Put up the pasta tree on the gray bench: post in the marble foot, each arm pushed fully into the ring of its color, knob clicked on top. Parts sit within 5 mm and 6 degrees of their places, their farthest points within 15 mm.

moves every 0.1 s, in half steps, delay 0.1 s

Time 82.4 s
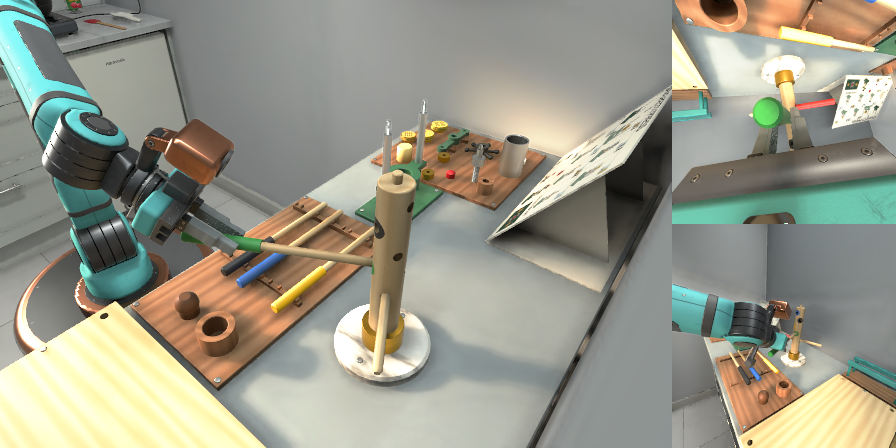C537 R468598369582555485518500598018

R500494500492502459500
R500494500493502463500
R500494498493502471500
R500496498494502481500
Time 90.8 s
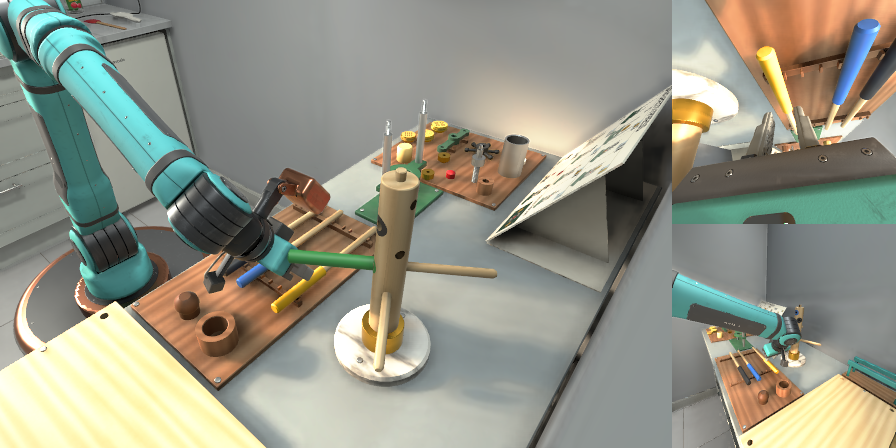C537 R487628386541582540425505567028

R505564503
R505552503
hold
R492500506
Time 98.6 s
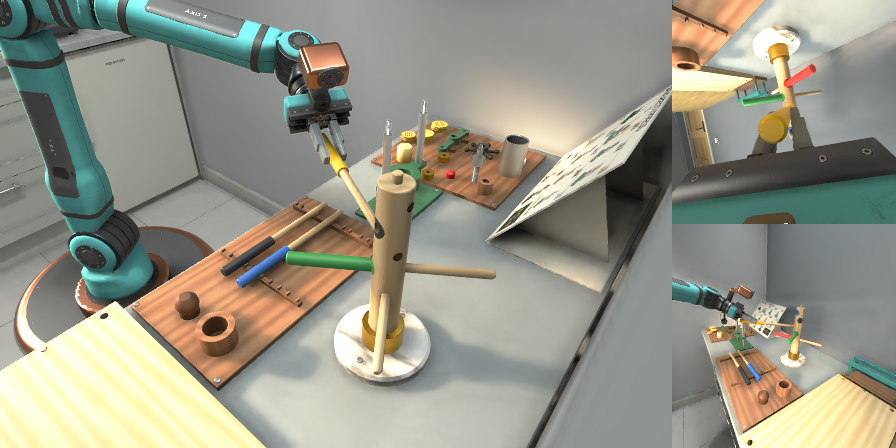C537 R502588410530544415594500533018

R496490501466500488500
R497492501474500491500
hold
hold
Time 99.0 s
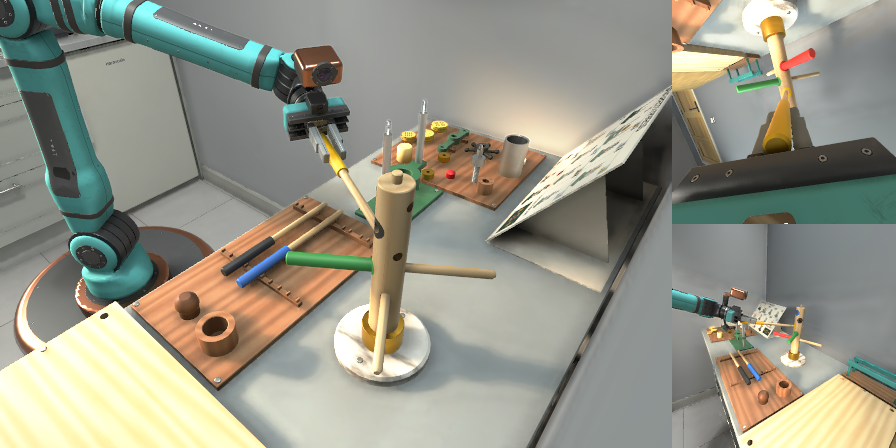C537 R502587411532523408594500533018

hold
hold
R496496501499498497500
hold
hold
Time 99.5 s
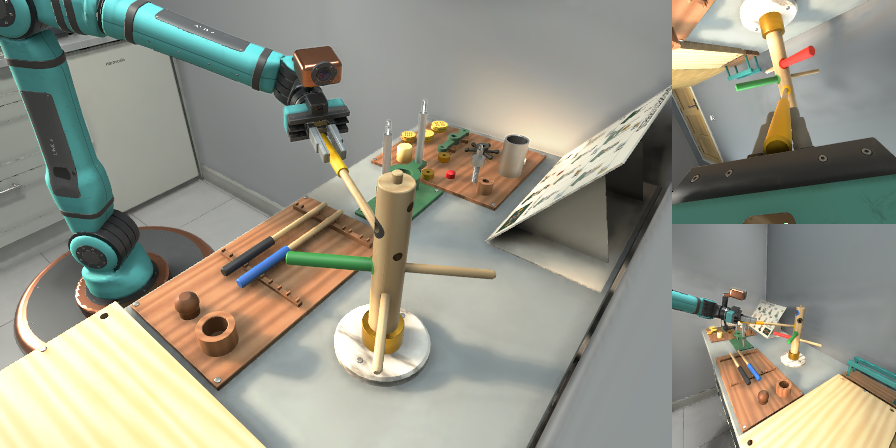C537 R502587411533521408594500533018

hold
R500498500
R503500499
R505500493
R505500487
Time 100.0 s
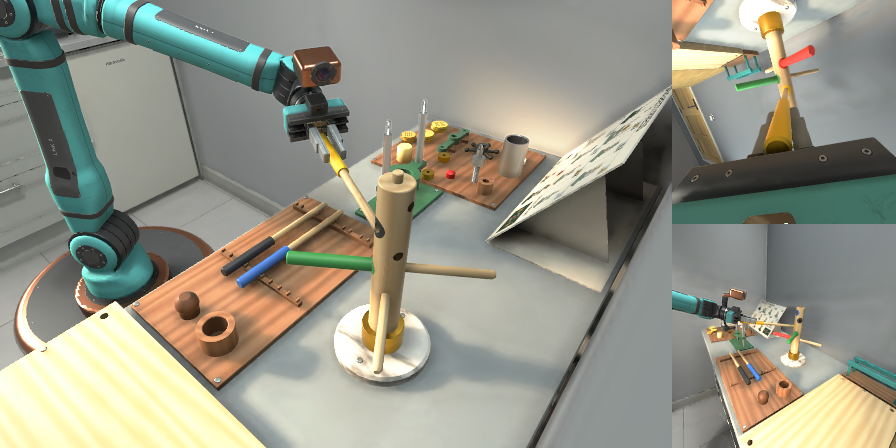C537 R502587411533520408594500533018

R505500479
R509500469
R510500459
R513498456
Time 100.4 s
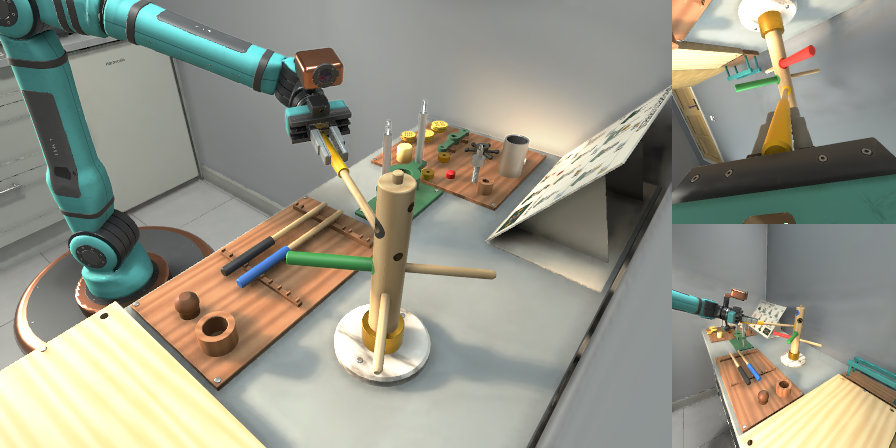C537 R503587409532521408594500533019

R513500458
R510500465
R509502467498498499500
hold
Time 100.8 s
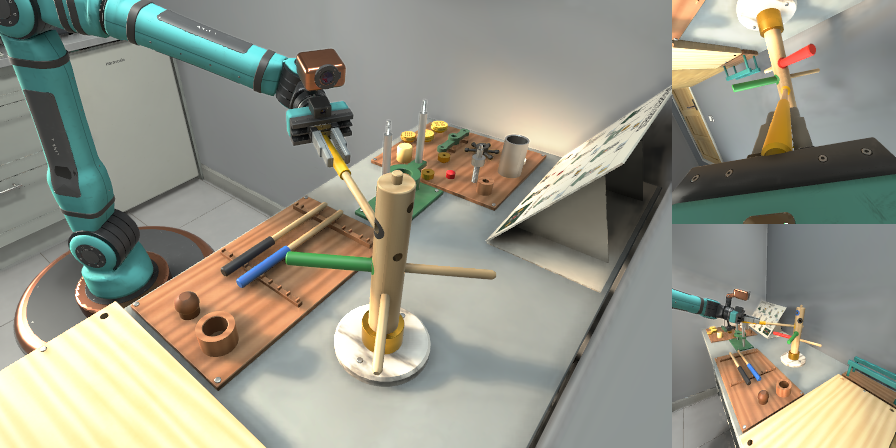C537 R504587406533521408594500534018

hold
hold
R511500457
R517500434
R524500413
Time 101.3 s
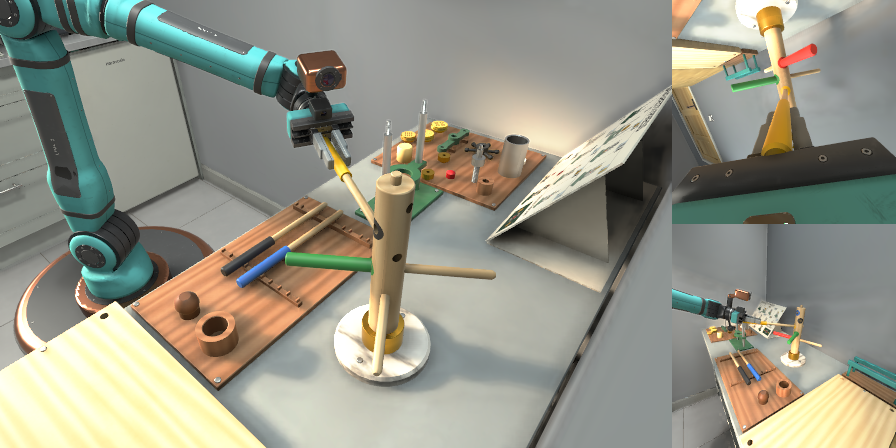C537 R504587405533521408594500533018

R530502404
R532504399
R533504397
R532504397
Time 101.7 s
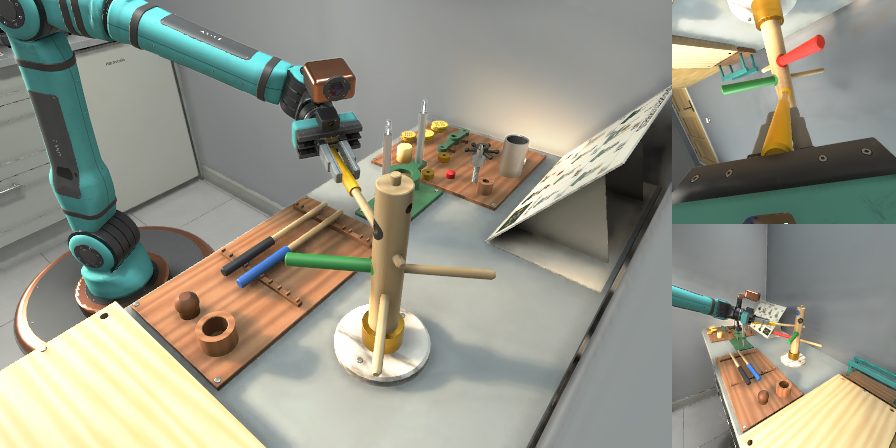C537 R507587395533521408594500534018

R532504397
R530502404
R527502412
R522500427
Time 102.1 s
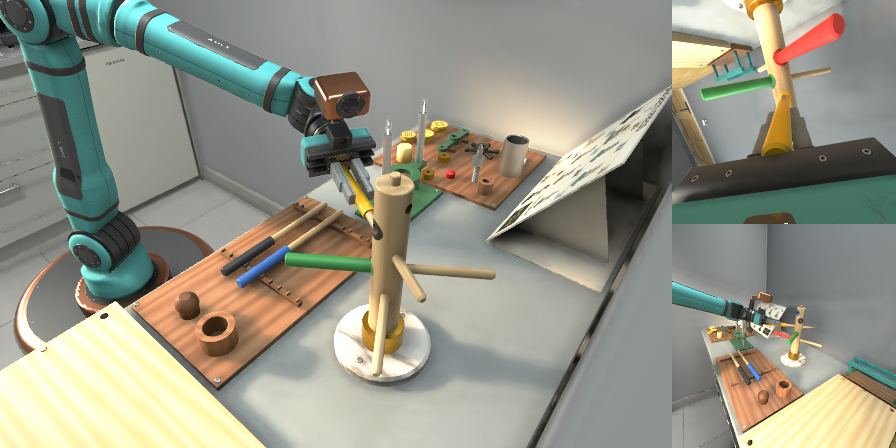C537 R513588380533521408594500534018

R518500438
R514500448
R513498452
R510498461
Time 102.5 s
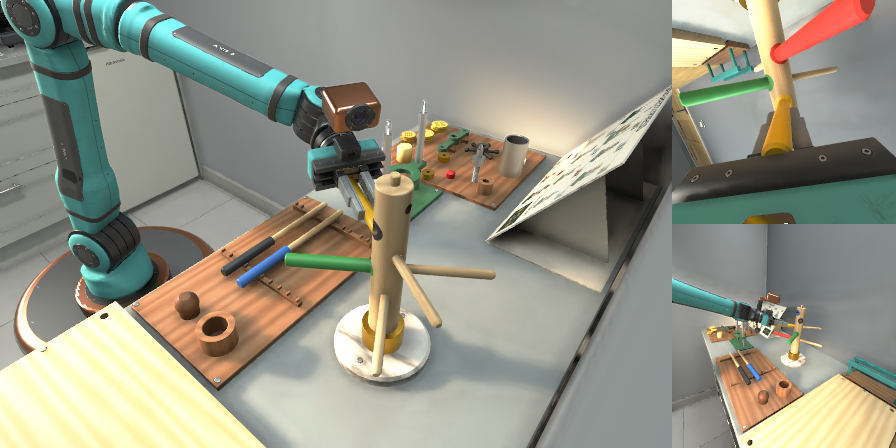C537 R516589372533521408594500534018

hold
hold
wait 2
R502498488
R498498499500500500510
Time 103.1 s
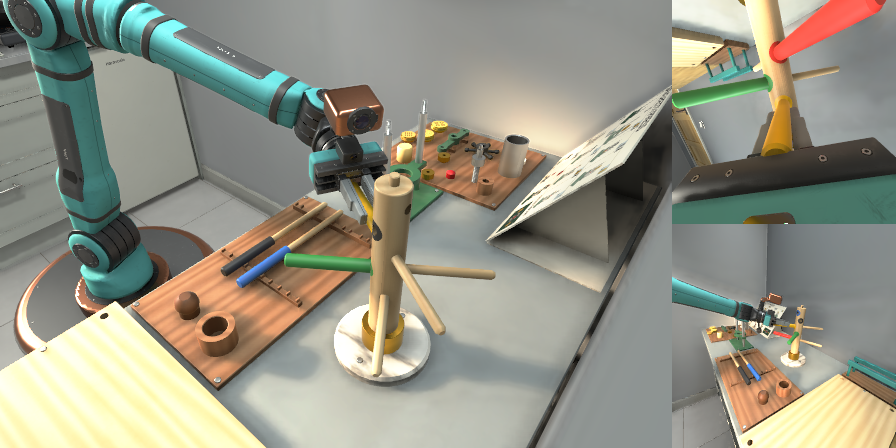C537 R516589370533521408594500533018

R496498505
hold
R497498501
hold
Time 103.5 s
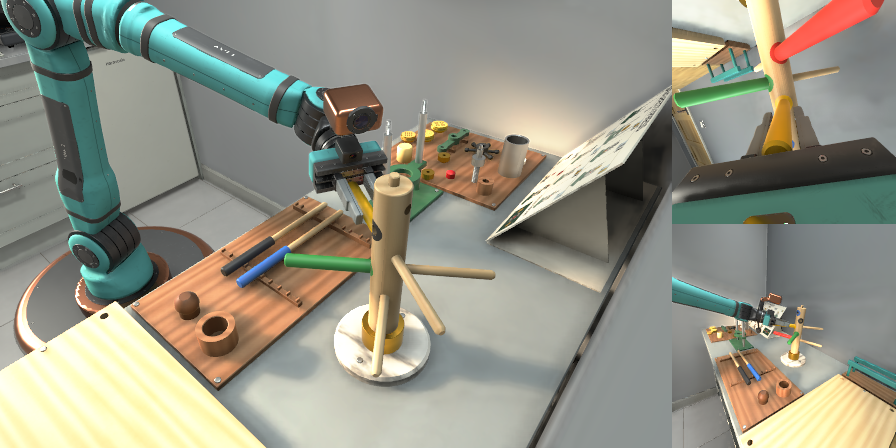C537 R516589371532522408594500533028

hold
hold
hold
hold
R488480517
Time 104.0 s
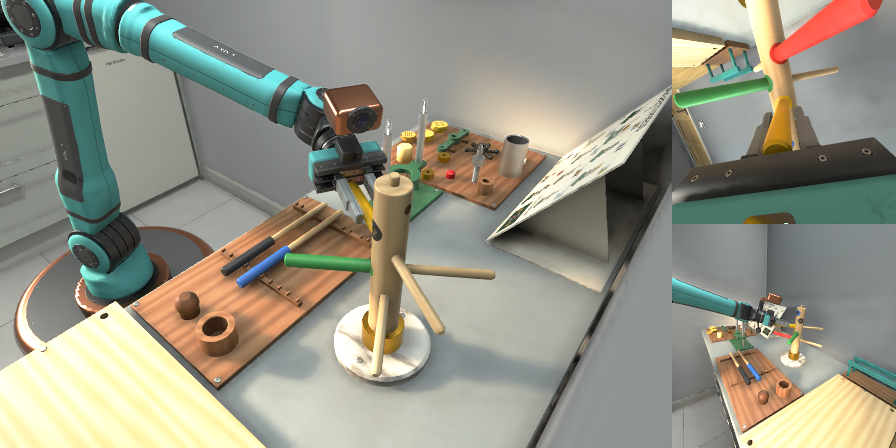C537 R516589371533522408594500533028

R479464535500498500500
R467454552504488501500
R461460556508474503500
R457472552511464506500
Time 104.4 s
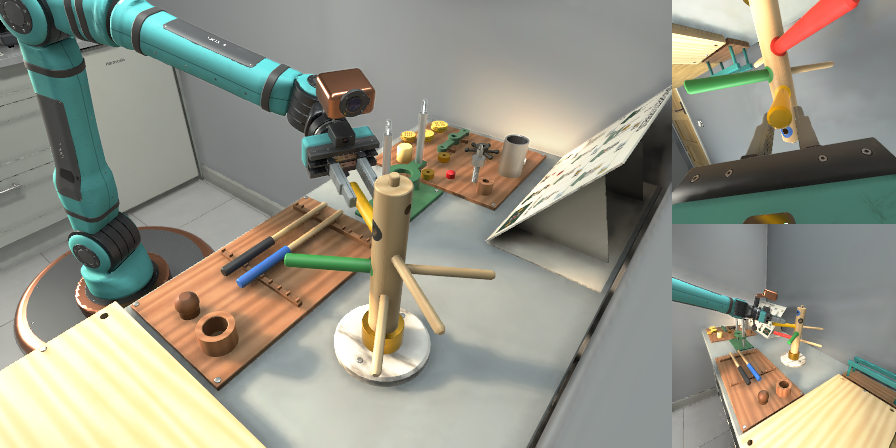C537 R513584377536523409593500537028

R456484547514456508500
R457494542513454509500
R457502540516452509500
R456508538515454510500
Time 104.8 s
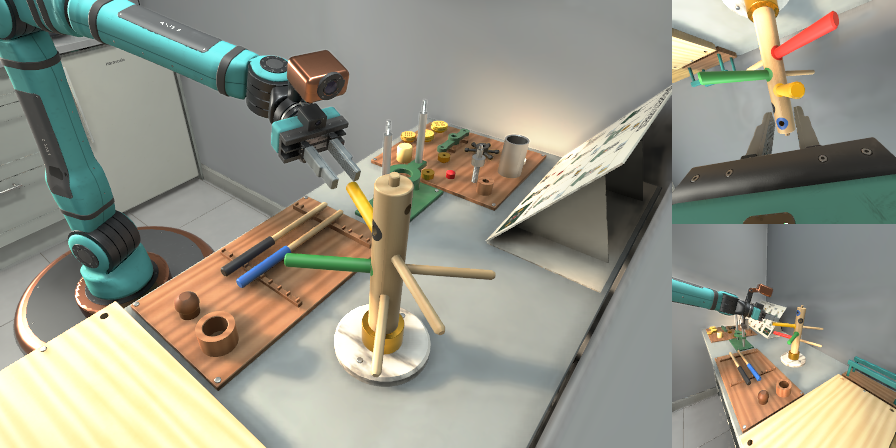C537 R506582385555531423581501558028

R455510536513456510500
R461510529509462508500
R469508523507470507500
R475508517505476506500
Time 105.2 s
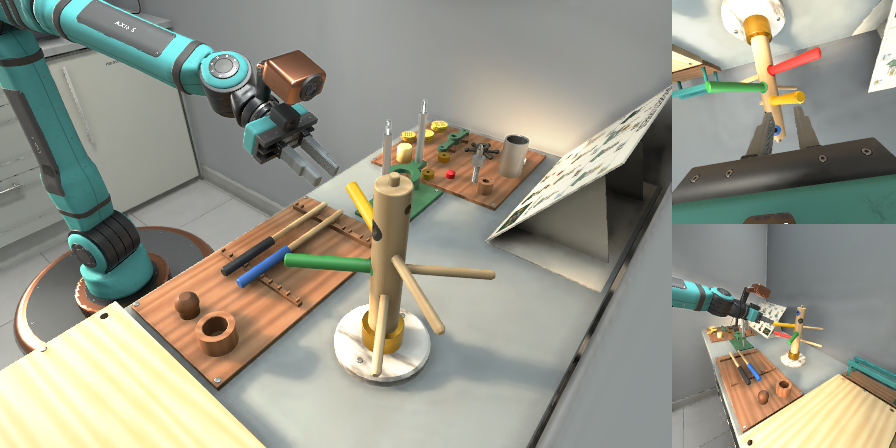C537 R499584391570540441565500576028

R479510515505478506500
R478510514505478506500
R479510515505478507500
R478510514503480505500
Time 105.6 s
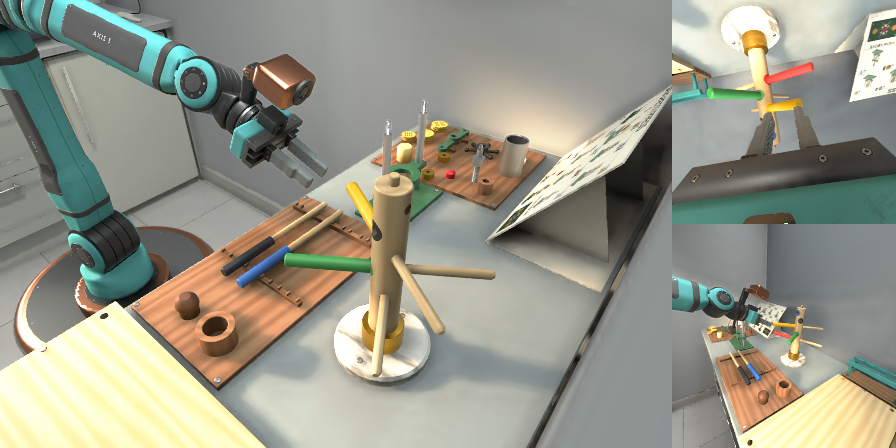C537 R495586393575544451554500584028

R479512515503480505500
R479512515503480505500
R477514517504476507500
R472520519505470509500
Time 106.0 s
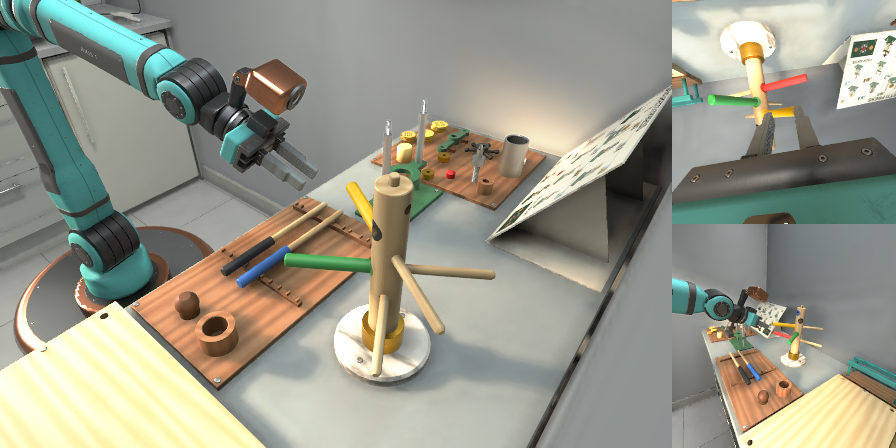C537 R492588395579547460545500589028

R468524522503466512500
R464530524504460514500
R460534525503456514500
R457538525505454515500
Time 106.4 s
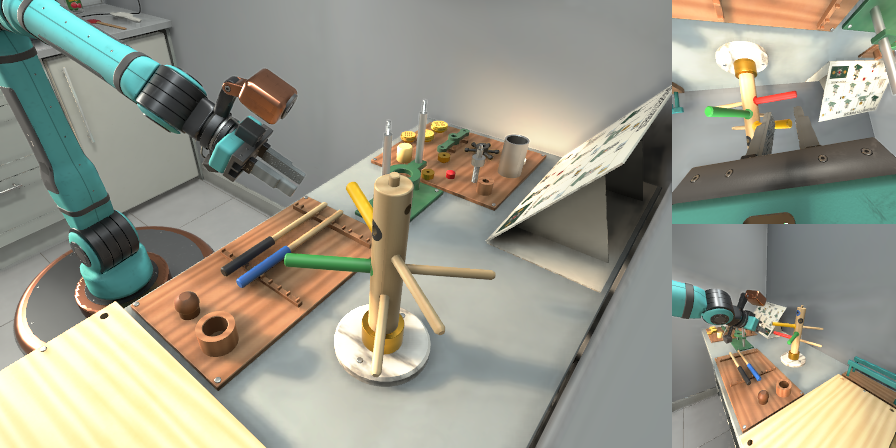C537 R487593398581554478525501597028

R456540524504452516500
R457544521502452516500
R457546518499452516500
R456548519498452518500
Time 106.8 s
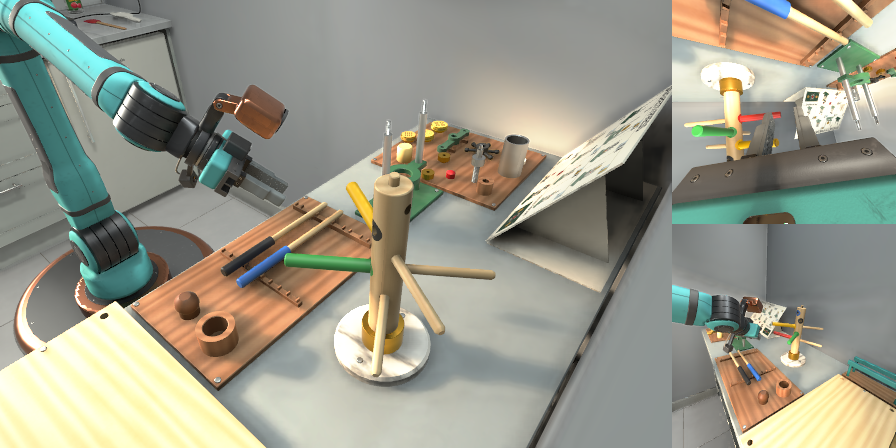C537 R480601402579561501498500600028

R457548518497452518500
R458550517498454518500
R458550514496454518500
R457550513495454517500
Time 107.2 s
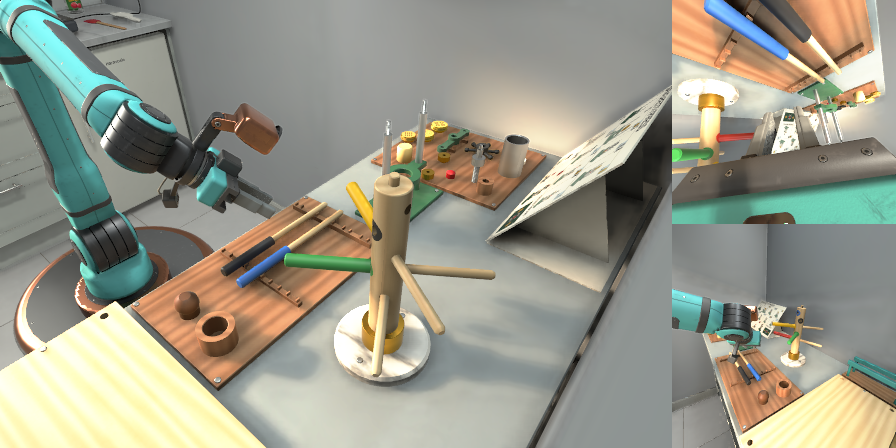C537 R474608405571568519474501597028

R458552513492452516500
R460552512491452516500
R463552511492454516500
R467554508491454515500
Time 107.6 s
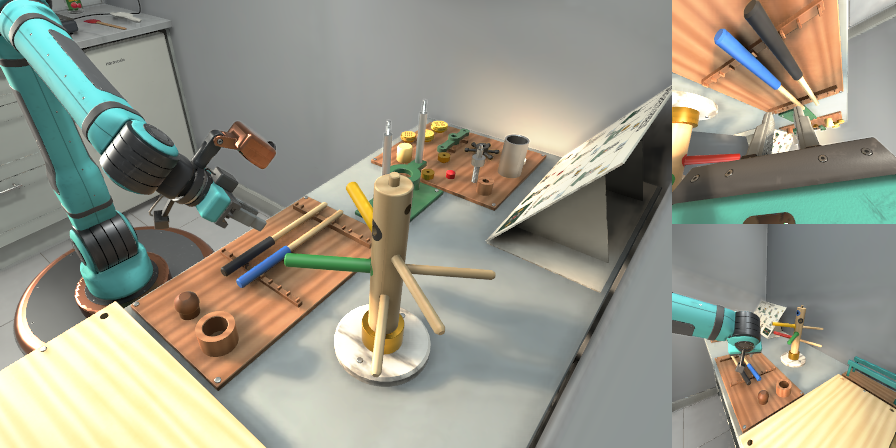C537 R466618407556575535446501584028

R471552507491458513500
R478544505491464511500
R485534505493472507500
R492520503496482504500
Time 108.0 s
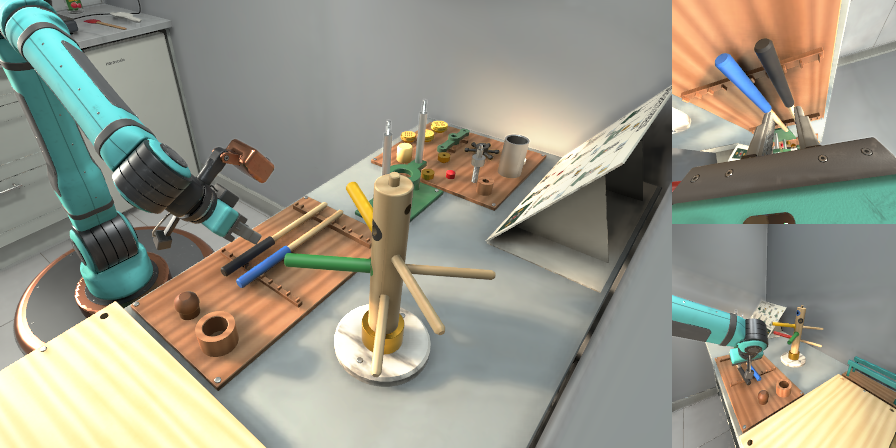C537 R462626408542580542429501570028

hold
hold
hold
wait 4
R500498503
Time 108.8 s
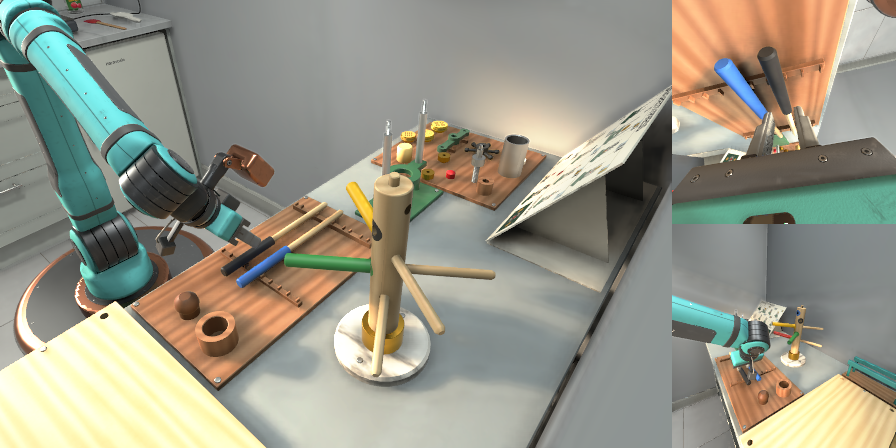C537 R461628408537582544424500565028

hold
hold
hold
R498518501498500501500
R498538501
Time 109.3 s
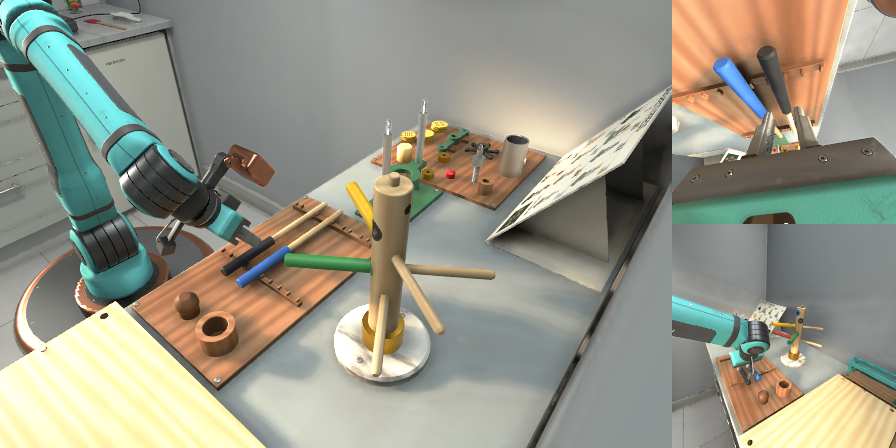C537 R461628408537582544424500565028

R500552500
R500550500
R498536501
hold
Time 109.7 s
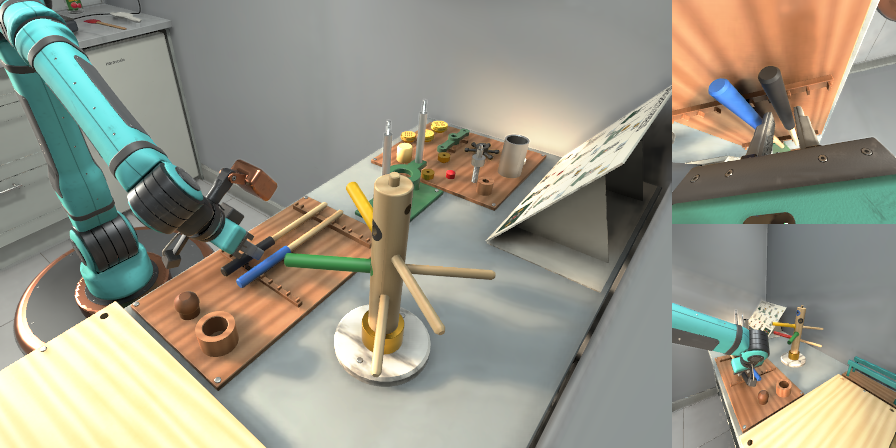C537 R461637408537582543424500565028

R497506500
hold
R498500501501500502472
R498498501
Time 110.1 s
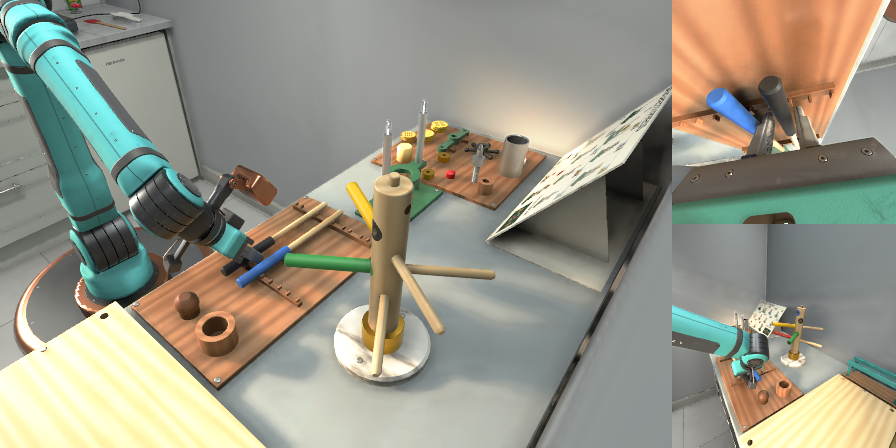C537 R461639408537582543424500565028

hold
hold
hold
hold
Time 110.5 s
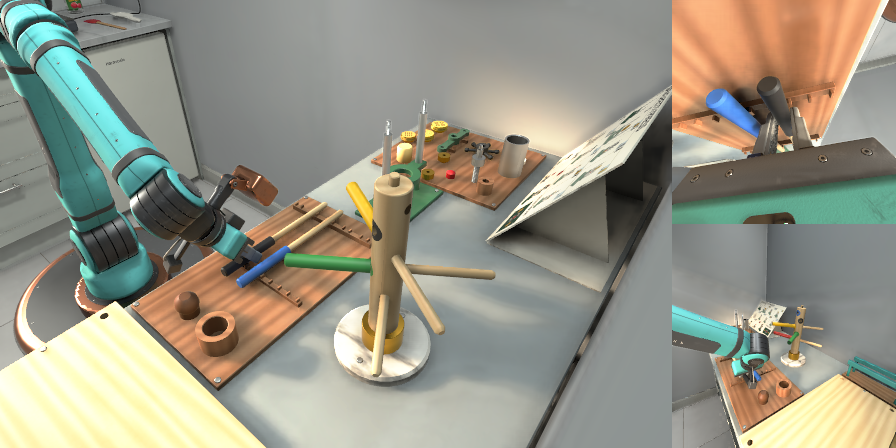C537 R461639408536582544424499565018

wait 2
R499472496
R497446487
R492416465499506498500
R487402441499514498500
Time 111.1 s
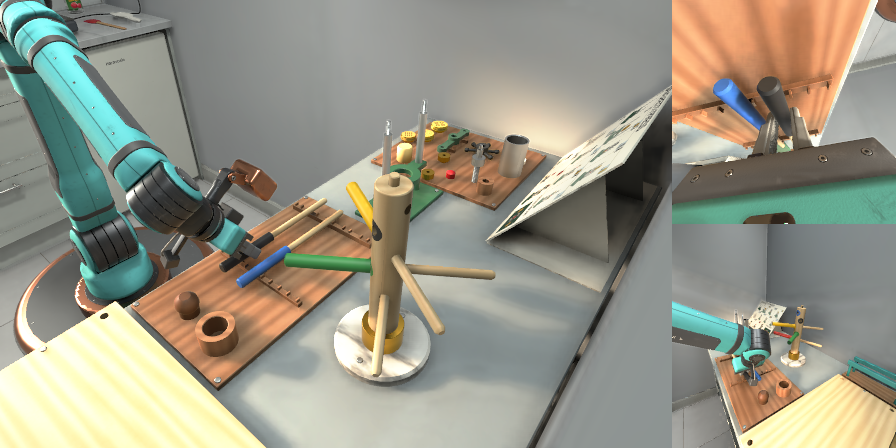C537 R461633407536582544424500565018

R482400415498520501500
R480404400499524501500
R478412391499524501500
R479414387497524500500
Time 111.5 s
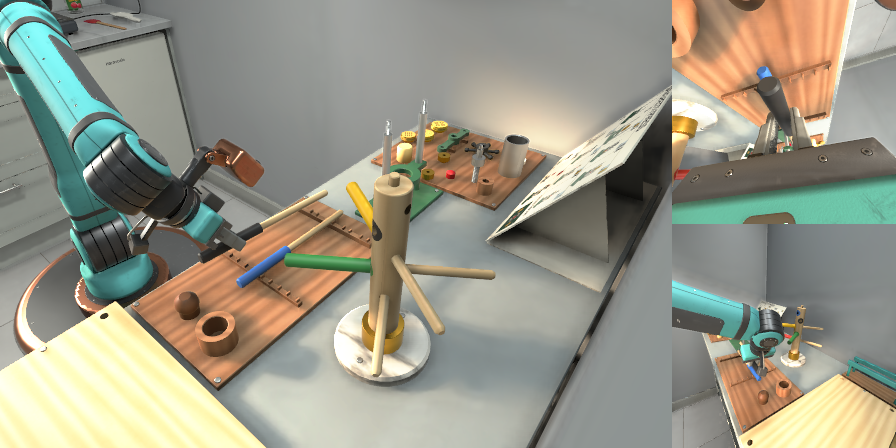C537 R459619395540583540430500572018

R480414388497524500500
R480414387497524503500
R485414386498524503500
R489416383499524502500
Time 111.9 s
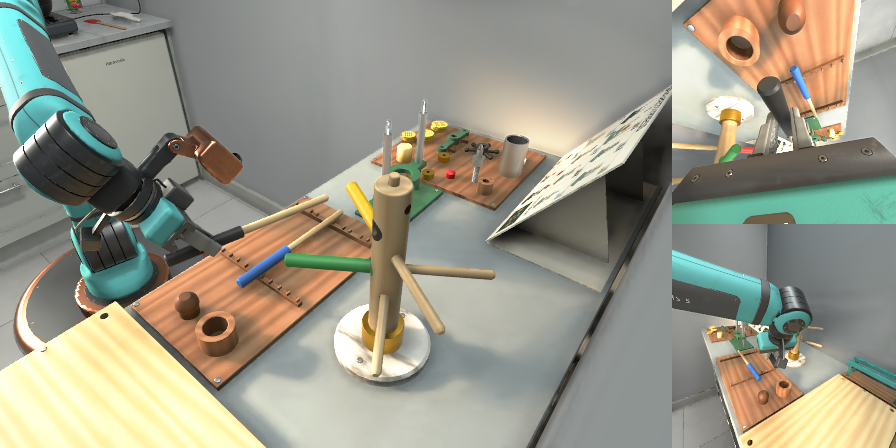C537 R455603373545583532443500582018

R497420382497524501500
R504424380497526501500
R513428382497526501500
R520432389497524501500
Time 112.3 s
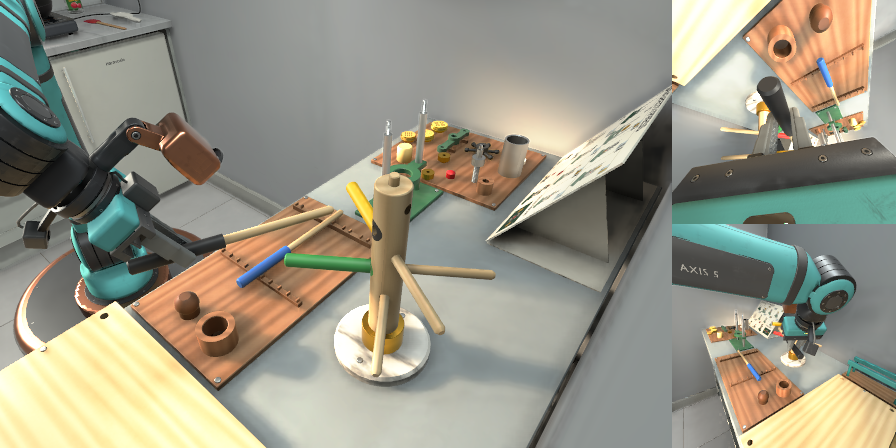C537 R455591355548584525453500588018

R529444412497520501500
R532458437497514501500
R527476470500510500500
R517486489
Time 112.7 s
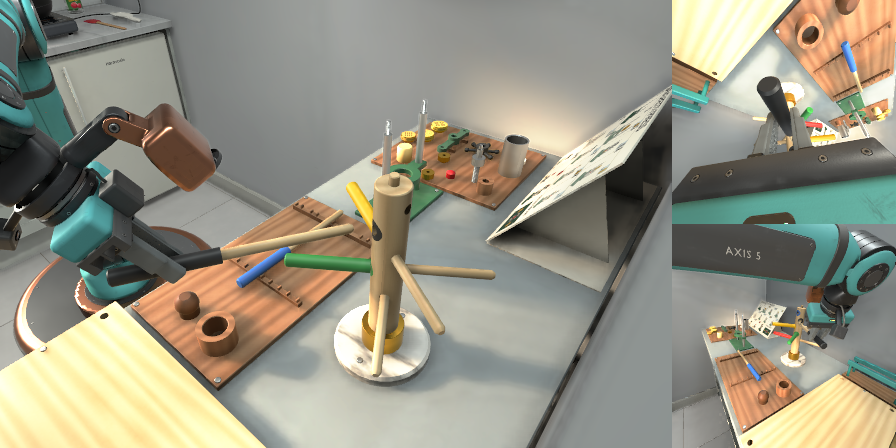C537 R459581338550585518465500594018

hold
hold
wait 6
R501498504
hold
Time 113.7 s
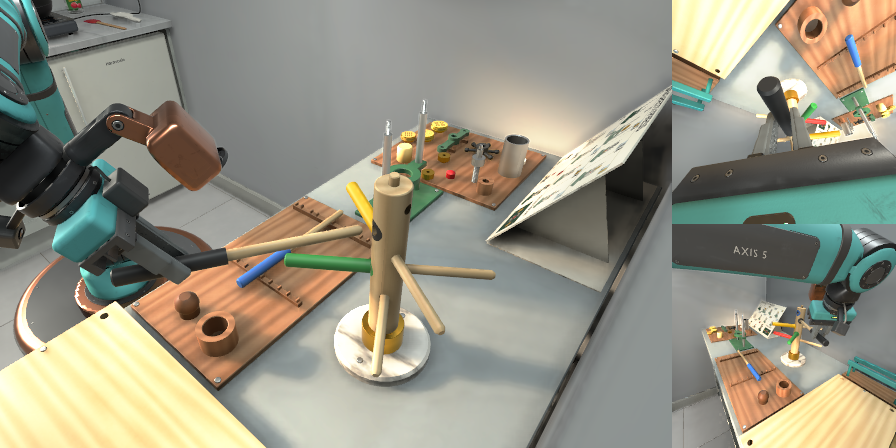C537 R461580337550585518467500594018

hold
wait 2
R506498502
R513498500497498501500
R516500502
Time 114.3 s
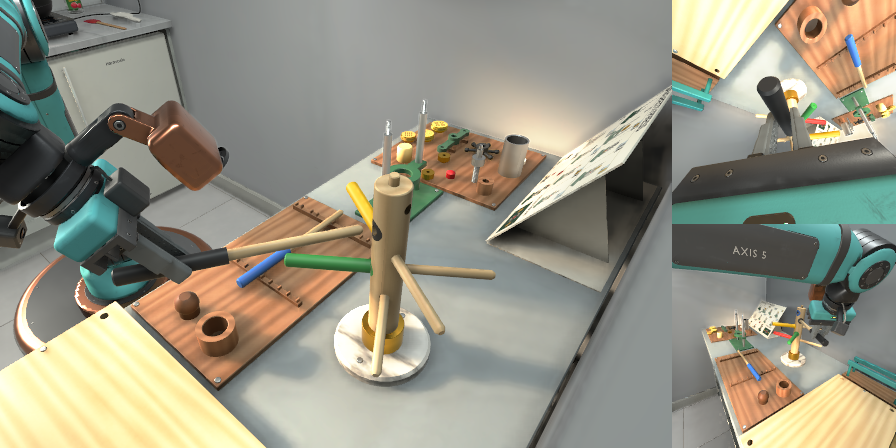C537 R461580337550585518467500594018

R517500506
R517498511500500500500
R521496514
R522496515
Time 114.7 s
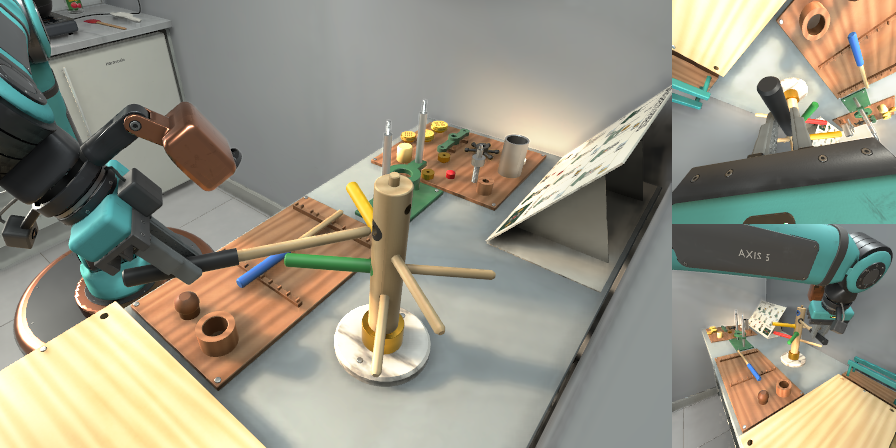C537 R464581337549585517466501594018

R522496516
R515496512
R510498508
R505498504
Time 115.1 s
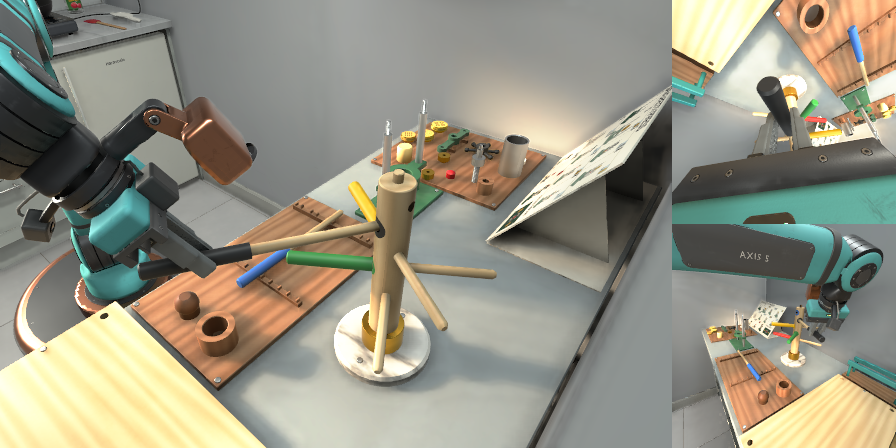C537 R467581340549585518466500594018

hold
hold
R497498501
R496500500
R496502499
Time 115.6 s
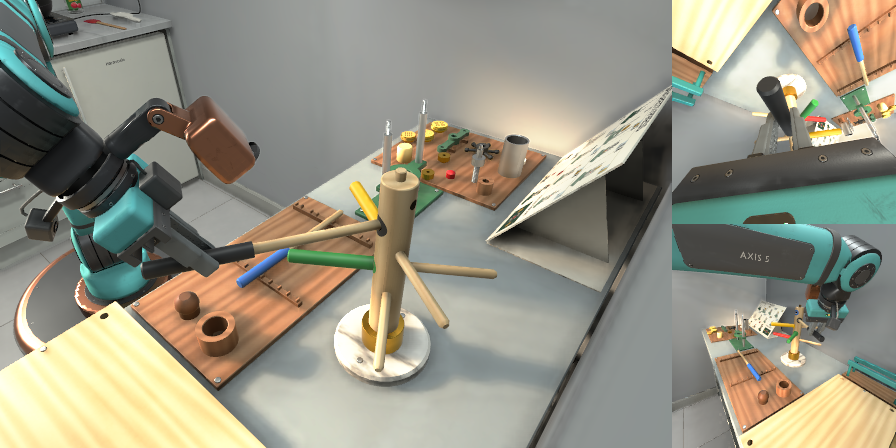C537 R468581340549585518465500594018

R496502499
R502502501
R505500504
R511498506
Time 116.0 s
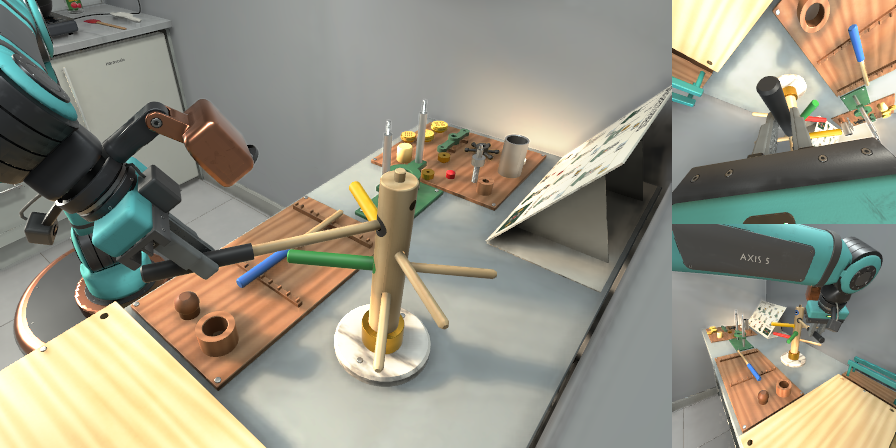C537 R468581339550585518465500594018

R512498507
hold
hold
hold
hold
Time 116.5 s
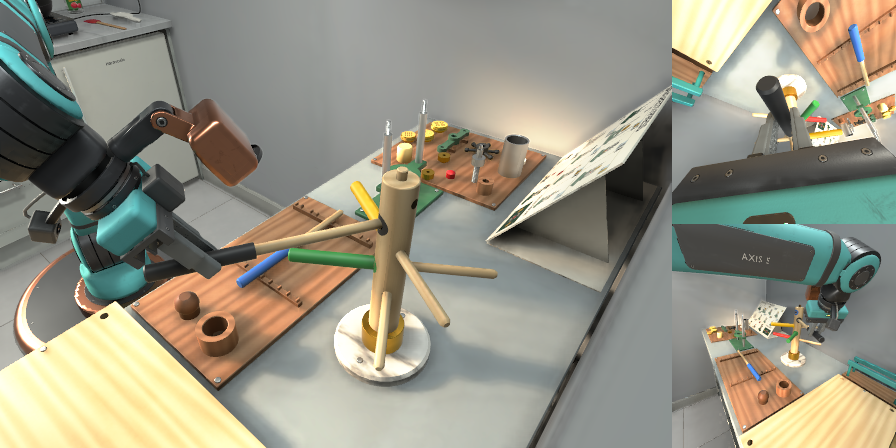C537 R468581340549585518465500594018

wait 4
R501498503
R493498502
R485498499
R480496497
R482496496500502500500
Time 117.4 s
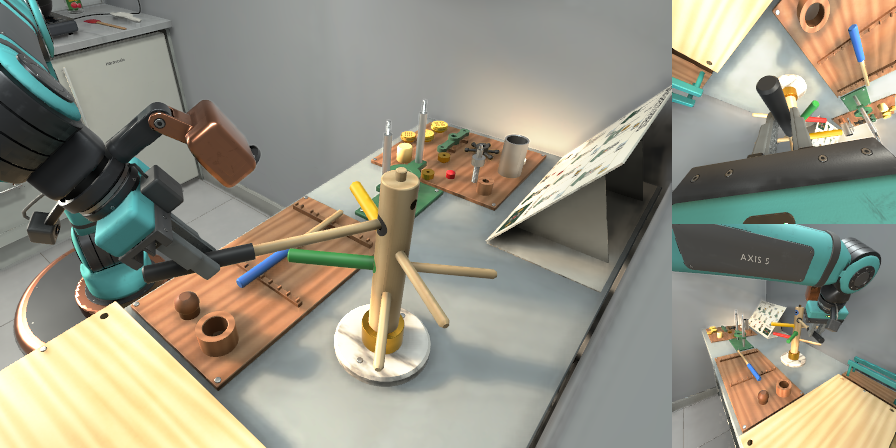C537 R468581340549585518465500594018

R490496498
hold
hold
hold
hold
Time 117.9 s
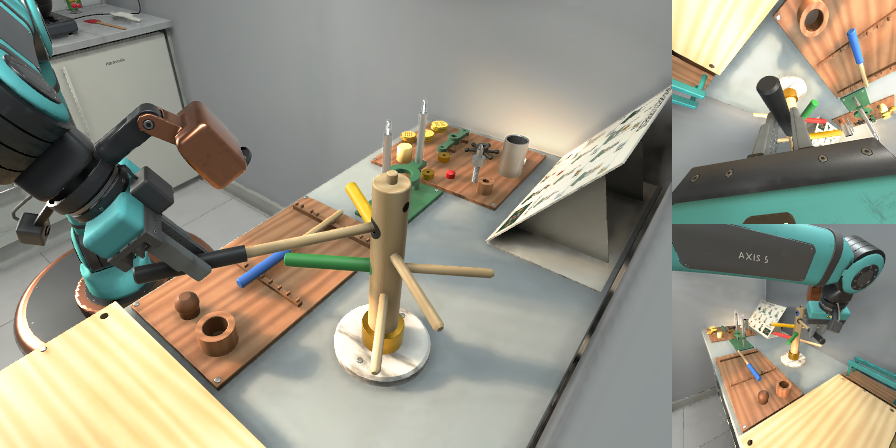C537 R466581339549585518466500594018

hold
R498496499
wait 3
R490496498
R485496494
R485494494
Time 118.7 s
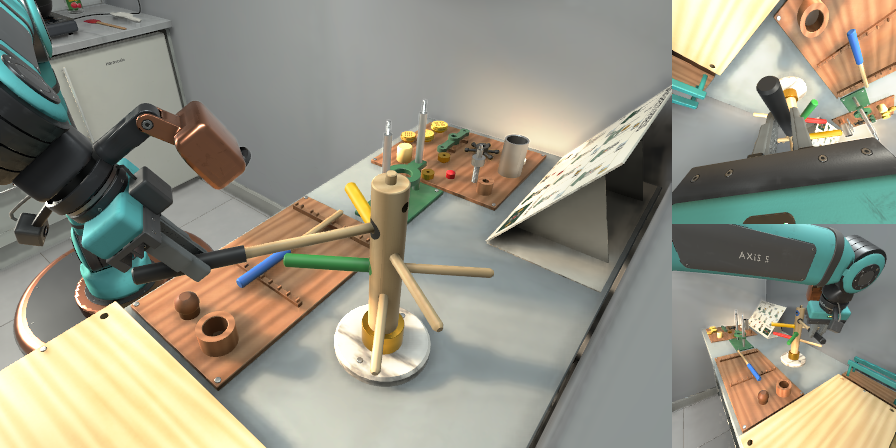C537 R465581339549585518466500594018

hold
R496496501
hold
hold
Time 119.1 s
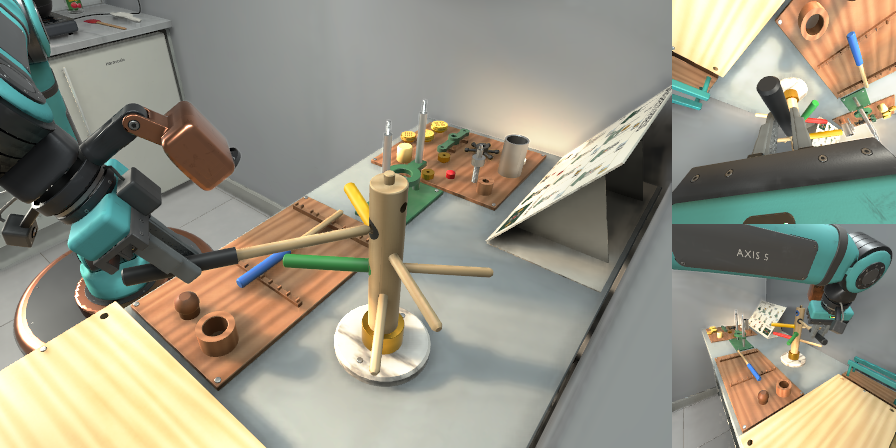C537 R464581338550585517466500594018

hold
hold
R501498504
hold
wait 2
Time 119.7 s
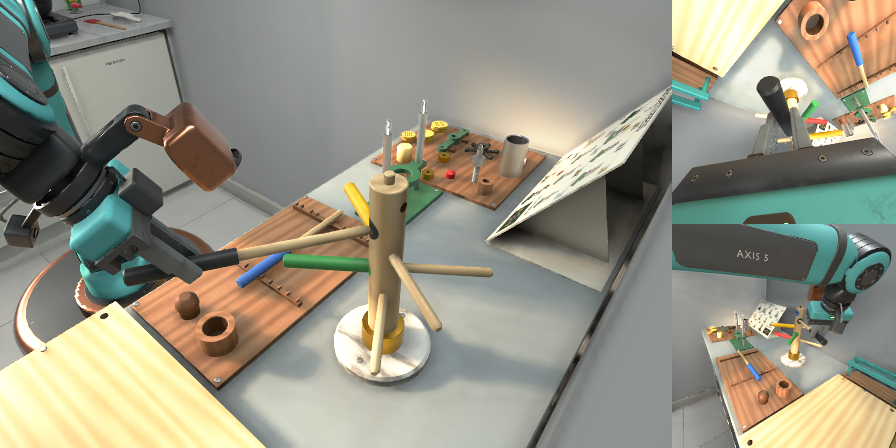C537 R464581338549585517466500594018

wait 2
R501498504
R502500505
R506500506
R510498508
R512498508
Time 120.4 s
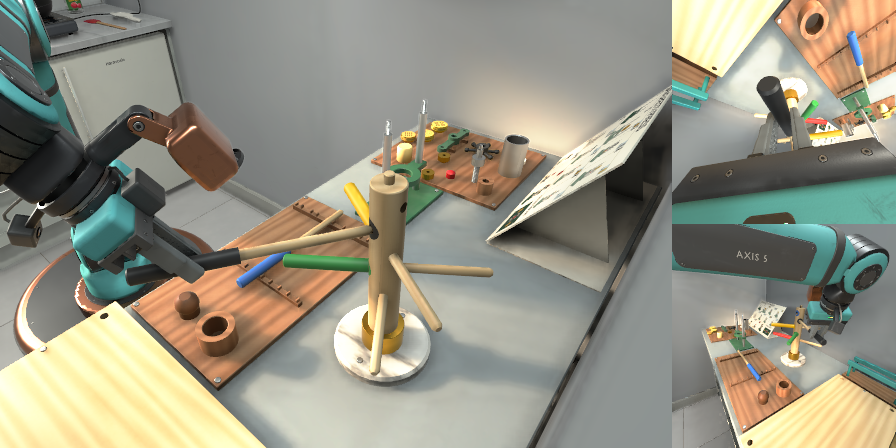C537 R464581338549585517466500594018

R516498510
R516498510
R512498508
hold
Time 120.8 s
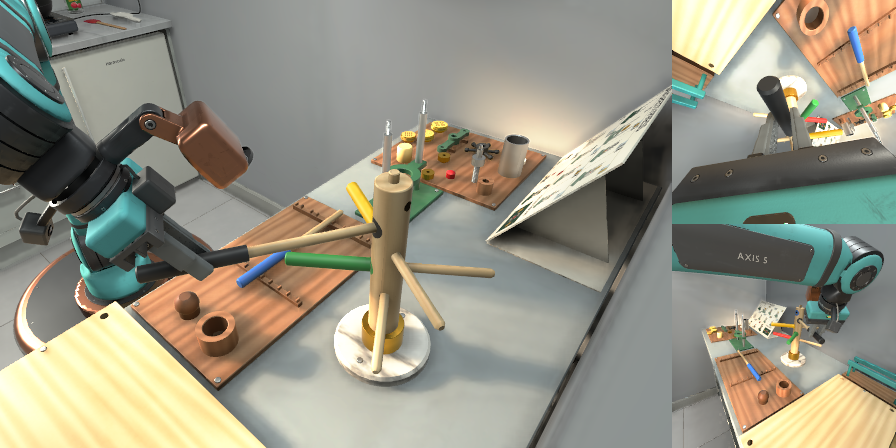C537 R466581339550585518466500594018

R501498503
hold
hold
R505498504
R511496506
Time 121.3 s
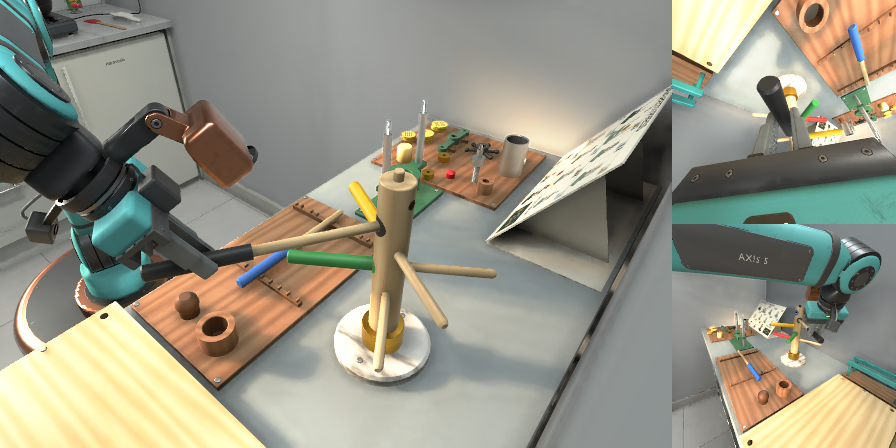C537 R468581340550585518466500594018

R511496506502500494500
R509494505505500485500
R509494505510500472500
R509492505512500462500
